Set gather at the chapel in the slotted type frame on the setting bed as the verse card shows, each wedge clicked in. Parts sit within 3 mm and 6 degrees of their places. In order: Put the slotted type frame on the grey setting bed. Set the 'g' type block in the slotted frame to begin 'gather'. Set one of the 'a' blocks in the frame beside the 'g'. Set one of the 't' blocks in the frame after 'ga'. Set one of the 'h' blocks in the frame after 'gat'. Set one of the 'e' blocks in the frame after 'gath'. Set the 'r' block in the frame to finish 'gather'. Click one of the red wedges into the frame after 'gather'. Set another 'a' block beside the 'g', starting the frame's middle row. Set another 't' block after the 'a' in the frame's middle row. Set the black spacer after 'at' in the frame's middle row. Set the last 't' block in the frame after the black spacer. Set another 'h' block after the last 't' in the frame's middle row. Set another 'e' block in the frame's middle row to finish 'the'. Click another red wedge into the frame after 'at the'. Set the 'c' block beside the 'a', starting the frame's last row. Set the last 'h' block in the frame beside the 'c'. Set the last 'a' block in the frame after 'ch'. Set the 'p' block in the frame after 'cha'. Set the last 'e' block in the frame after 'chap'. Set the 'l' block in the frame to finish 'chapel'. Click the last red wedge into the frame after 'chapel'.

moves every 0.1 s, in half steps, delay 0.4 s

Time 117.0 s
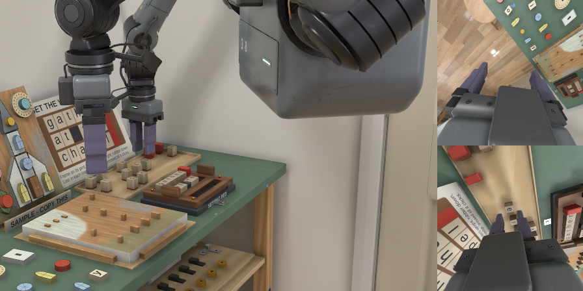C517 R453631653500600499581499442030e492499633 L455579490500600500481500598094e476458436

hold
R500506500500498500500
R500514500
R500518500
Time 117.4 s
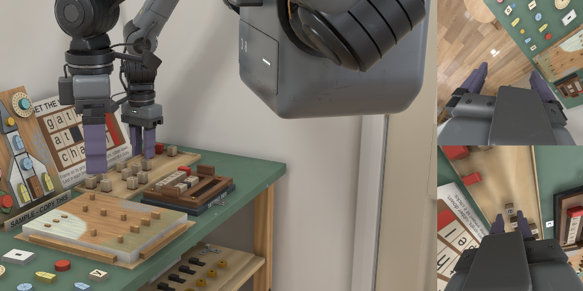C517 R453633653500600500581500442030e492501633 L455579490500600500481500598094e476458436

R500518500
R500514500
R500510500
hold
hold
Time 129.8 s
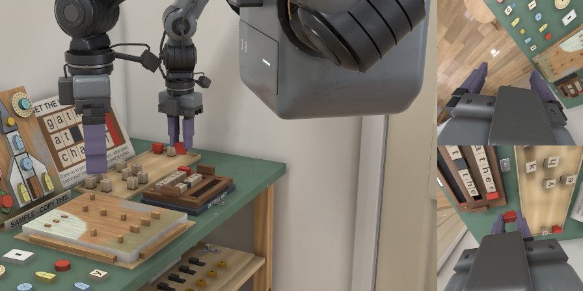C517 R479623640500600501412499547027e515488632 L455579490500600500481500598094e476458436

R510516485
R504518496
R500512500
R500506500
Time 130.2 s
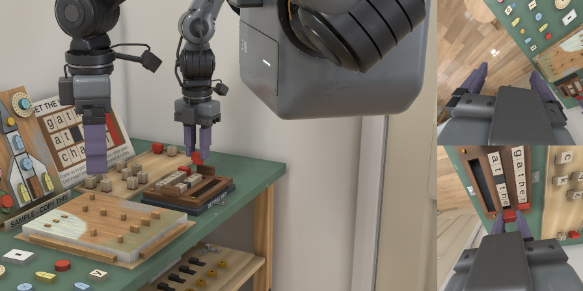C517 R488624625500600500412499547027e519485631 L455580490500600500481500598094e476458436

R500502502
hold
hold
hold
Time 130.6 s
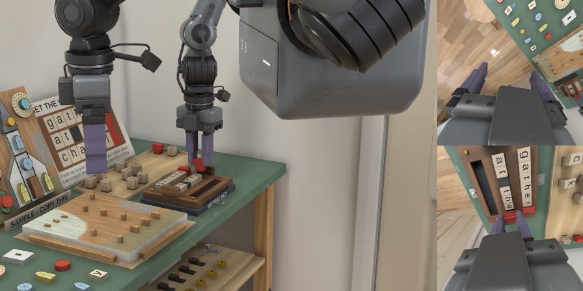C517 R489627624500600500412500547027e517488632 L455579490500600500481500598094e476458436

hold
R500502500
R500506498
R500510498
R500510500
R500510500
R500510500
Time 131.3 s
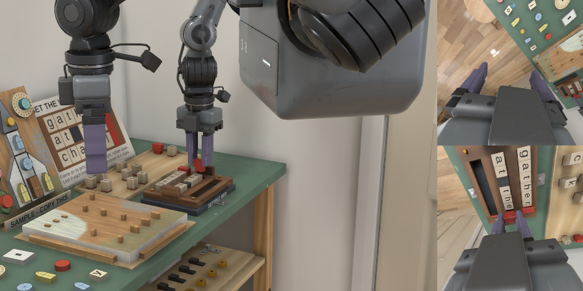C517 R489628624500600500412500547027e517488632 L455579490500600500481500598094e476458436

R500510500
R500508500
R500508500
R500510500
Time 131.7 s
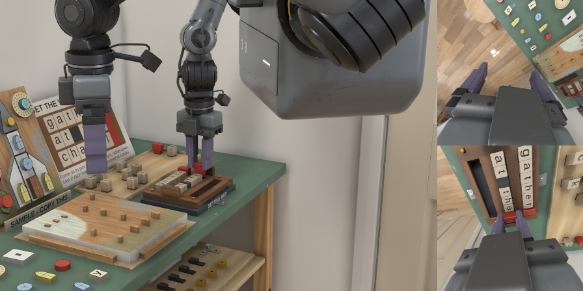C517 R489630624500600500412500547027e516490633 L455579490500600500481500598094e476458436

R500510500
R500510500
R500510500
R500508500
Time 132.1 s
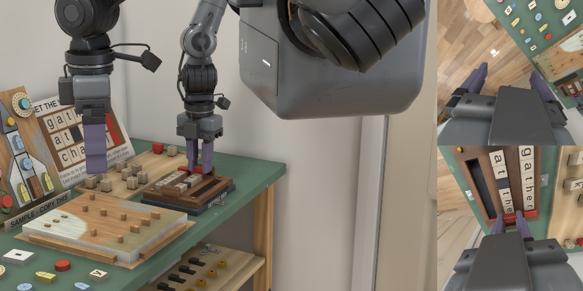C517 R489632624500600500412500547027e515491633 L455579490500600500481500598094e476458436

R500510498
R500512498
hold
hold
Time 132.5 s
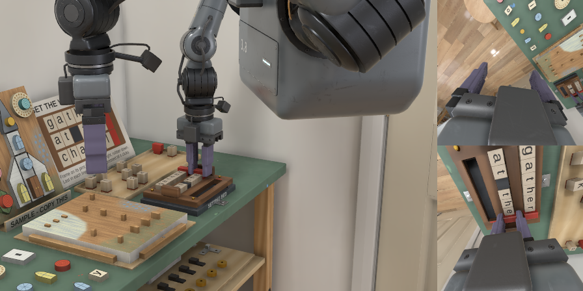C517 R489634624500600500412500547027e514493634 L455579490500600500481500598094e476458436

R498506498
R498500498498500500510
R498500498498500500507
hold
R500500500
hold
